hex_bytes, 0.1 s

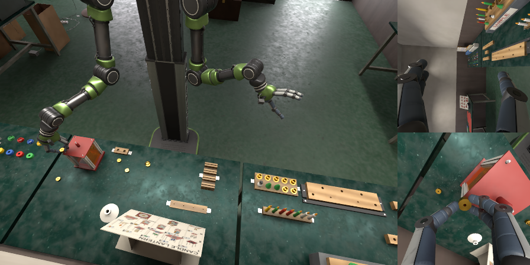R -723 978 570, 0 100 0, 79 0 61, 16, tips 0 -17 145, 12 17 147, -12 16 146. L 424 664 623, 80 14 -59, -11 99 9, 126, tips 0 75 145, 12 -74 147, -12 -74 147. Base. Camera 1176, 2 81 58, 100 -3 0

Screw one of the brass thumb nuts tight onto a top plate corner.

7EC8107FE800800800FDE800800800800800800800800800800800800800800800000800800800800800800800800800800800800
